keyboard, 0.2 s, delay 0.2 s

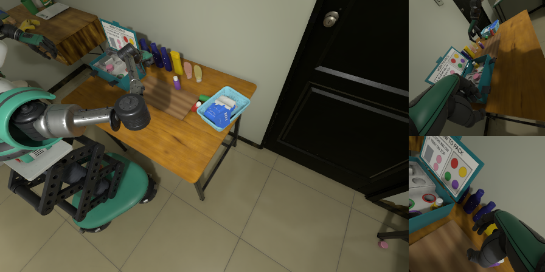R -362 651 824, -7 99 10, 19 -8 98, 38, tips 15 20 124, 24 73 125, 7 73 126, -10 40 66, -21 39 59. L -896 606 916, 17 99 1, -99 17 -2, 22, tips 15 -29 125, 21 -65 125, 4 -65 126, -13 -66 122, -28 -68 109. Base. Camera 1528, -6 86 51, 100 7 0

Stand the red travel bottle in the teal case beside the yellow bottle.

R> d25 s18 k1 e2 j1
